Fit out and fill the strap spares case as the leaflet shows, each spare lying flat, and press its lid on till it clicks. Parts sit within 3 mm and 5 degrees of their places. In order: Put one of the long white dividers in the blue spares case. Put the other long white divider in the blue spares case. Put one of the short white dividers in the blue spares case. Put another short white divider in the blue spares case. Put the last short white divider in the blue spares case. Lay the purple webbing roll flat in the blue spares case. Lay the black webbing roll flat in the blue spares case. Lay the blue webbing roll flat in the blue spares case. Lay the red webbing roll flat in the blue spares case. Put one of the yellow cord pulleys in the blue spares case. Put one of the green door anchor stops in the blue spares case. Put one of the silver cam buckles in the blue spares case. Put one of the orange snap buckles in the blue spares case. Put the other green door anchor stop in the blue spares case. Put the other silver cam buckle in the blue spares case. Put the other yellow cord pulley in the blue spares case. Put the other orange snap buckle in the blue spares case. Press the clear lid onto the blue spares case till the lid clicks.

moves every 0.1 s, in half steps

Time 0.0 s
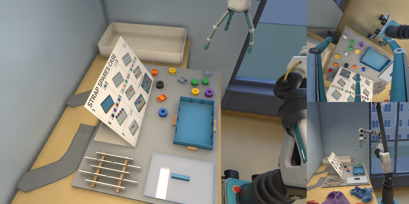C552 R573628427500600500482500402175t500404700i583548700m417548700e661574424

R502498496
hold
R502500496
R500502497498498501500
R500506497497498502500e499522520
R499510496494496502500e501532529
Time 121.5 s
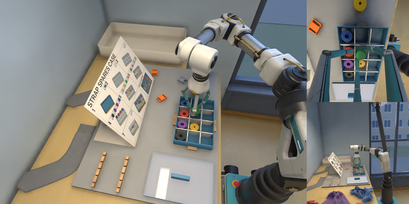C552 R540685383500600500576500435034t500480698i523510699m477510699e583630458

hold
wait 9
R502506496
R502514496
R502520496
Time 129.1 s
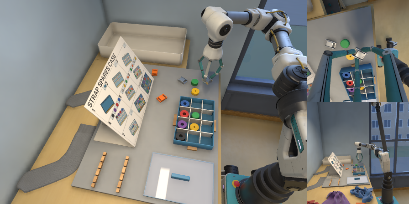C552 R560681424500600501566501425027t500484698i520508699m480508699e635631464

R464494379499402498500
R465496380497402500500
R465496380497402500500e374492495
R465498380498402501500
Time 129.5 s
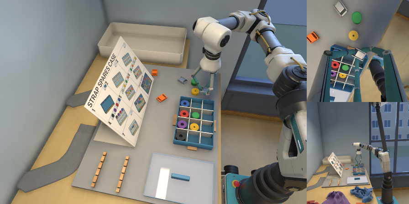C552 R554680405500600500595500469027t500484698i520508699m480508699e614630465

R467498379500402500500
R467500379500402500500
R467500379500402500500
R465502380498402501500
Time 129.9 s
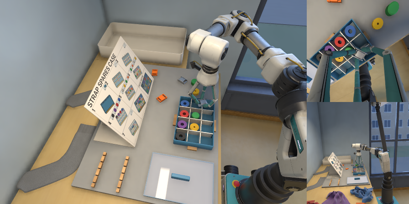C552 R548681386500600501597500523027t500484698i520508699m480508699e590629460

R465502380497402500500e368498441
R465504380497402500500
R465504378500402500500
R465504380500402500500
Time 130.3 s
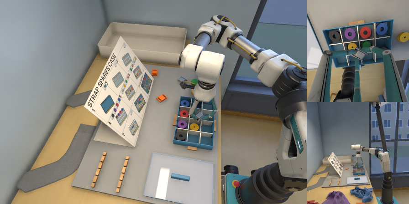C552 R542682368500600500572499570027t500484698i520508699m480508699e568629449

R467504384500404500500
R470504391498410501500e412492420
R477512416498432501500e443486447
R485518444498456501500e471484469
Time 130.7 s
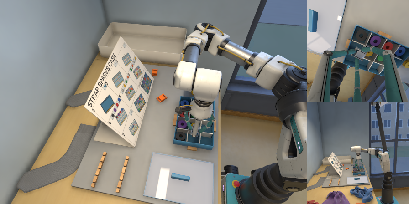C552 R537683351500600501530499595027t500484698i520508699m480508699e551628435

R495516472498478501500
R499510488
hold
hold
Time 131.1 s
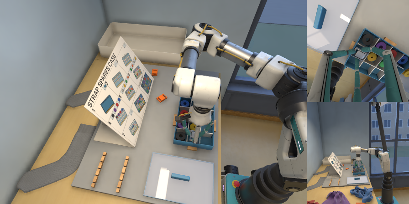C552 R536685348500600500521500598027t500484698i520508699m480508699e549626433

hold
hold
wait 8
R503510498
R503520498
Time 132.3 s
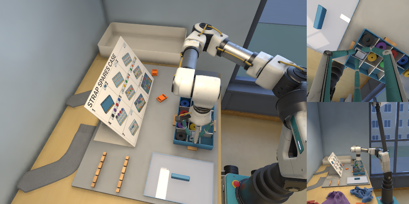C552 R536685348500600500521500598027t500484698i520508699m480508699e549627434

R503520498t500497500i494501499m506500499
Rt500492501i500504500m500503500
Rt500489502i503506501m497505501
Ri504505501m496505501
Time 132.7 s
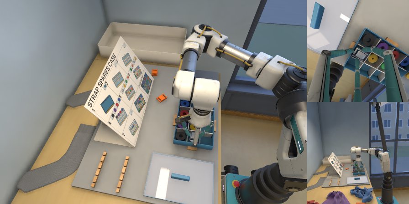C552 R536688348500600500521500598036t500476699i522512699m478511699e549628434

Rt500496501m497504501
R502496499500498500500t500498500i502501500m498502500
R497486507500496500500t500493500i506503500m494503500
R491474521500490500500t500490500i508504500m492504500
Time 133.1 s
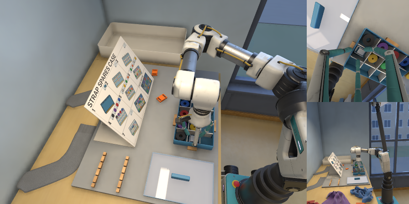C552 R536688348500600500520500598047t500470700i526515700m474515700e550628434

R475470552500478500500
R460476582500466500500
R449482604500456500500
R444486615500452500500
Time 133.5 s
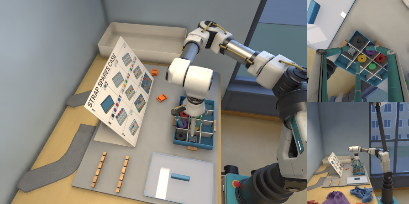C552 R531684358500600500505500600061t500463700i532518700m468518700e557628441

R443488621503450500500
R443492621503448500500e574506553
R441498622503448500500e569504547
R441500622500448500500
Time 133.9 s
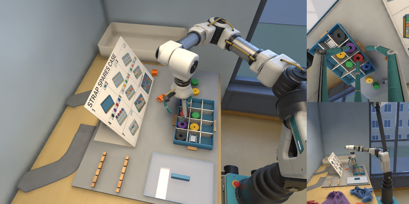C552 R521683378500600500478500597061t500463700i532518700m468518700e569629450

R442504623500448500500
R443506621500446500500
R447510613501448502500
R452514602501452502500
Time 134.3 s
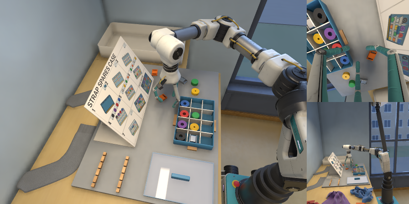C552 R512684397501600499451501587061t500463700i532518700m468518700e577631455

R466522573501466502500
R479530547
R491526521
hold
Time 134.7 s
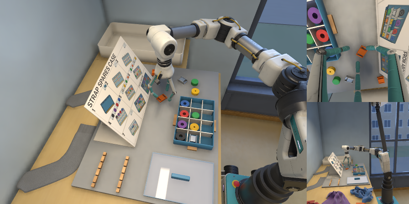C552 R507689407501600499439501579061t500463700i532518700m468518700e580633456

R500504500501498502500
hold
hold
hold
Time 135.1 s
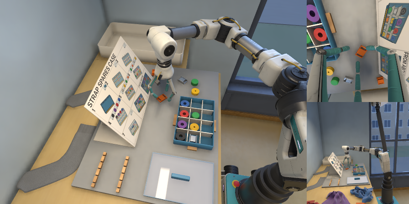C552 R507689408500600500438500579061t500463700i532518700m468518700e580633456

R502510496
R502524496
R503532498
R503534498
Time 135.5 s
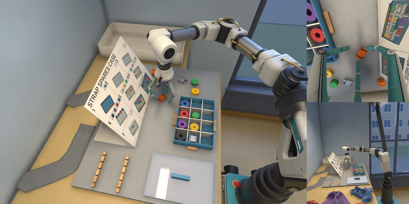C552 R507693408500600500438500579061t500463700i532518700m468518700e580634456

R503530498
R500526497t500503500i497499500m503498500
R500518497t500509500i492496500m508496500
R502512499t500502499i497499499m503499499
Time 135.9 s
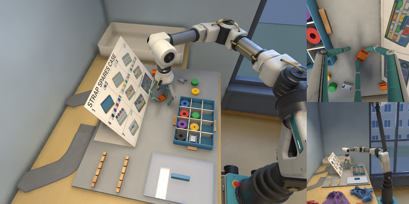C552 R507697407500600500438500579052t500469700i529516700m471516700e581636456

Rt500505499i493496498m508496498
Rt500504499i491495498m509495498
R500500497m509495498
hold
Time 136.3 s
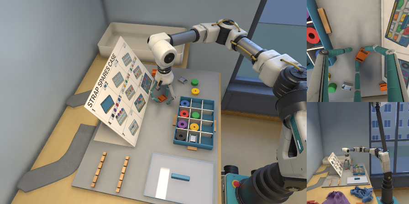C552 R507698408500600500438500579047t500473698i528514699m472514699e581636456

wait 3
R502496496
R502476496
R502452496
R507426495e496470498
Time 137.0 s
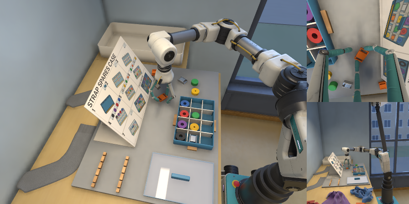C552 R507694407500600500438500579047t500473698i528513699m471513699e580635456

R515414494503496500500
R543420485502482499500
R575434474502464499500
R606456467500450500500
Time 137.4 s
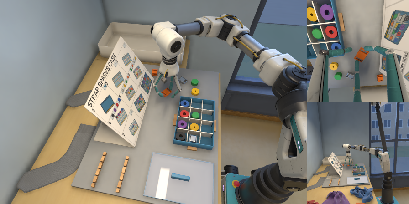C552 R514683405500600501430499571047t500473698i528513699m471513699e582631457

R623472463500442500500
R633486460500438500500
R637498458500438497500
R634506457500440497500e574500522
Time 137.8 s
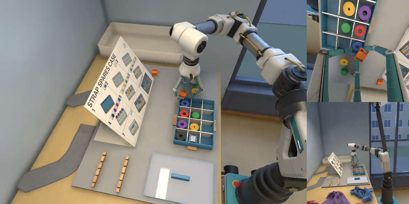C552 R535681399499600501410499544047t500473698i528513699m471513699e592630461

R626512460500444497500
R597518468499456498500
R567524477499470498500
R535520488499484498500
